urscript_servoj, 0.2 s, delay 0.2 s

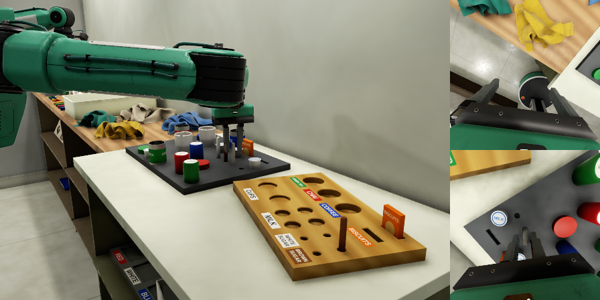R joints 79 61 -85 97 -96 86 -15, 594 -390 70, 1 0 -100, -78 63 0, 25. L joints 105 58 -92 113 102 -97 56, 517 287 241, 0 0 -100, 0 -100 0, 110. Torso joints 584. Base. Camera -272 -1045 378, 75 60 -28, 62 -79 -2
servoj([1.3834, 1.0626, -1.4840, 1.6911, -1.6767, 1.4985, -0.2598]) # right
rq_move(196) # right
servoj([1.8321, 1.0169, -1.6016, 1.9788, 1.7729, -1.6903, 0.9720]) # left
rq_move(0) # left
set_torso([0.584])
set_base([0.000, 0.000, 0.0000])

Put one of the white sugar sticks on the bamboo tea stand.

servoj([1.3809, 1.0624, -1.4846, 1.6906, -1.6776, 1.4965, -0.2598]) # right
rq_move(236) # right
set_base([0.000, 0.000, -0.0003])
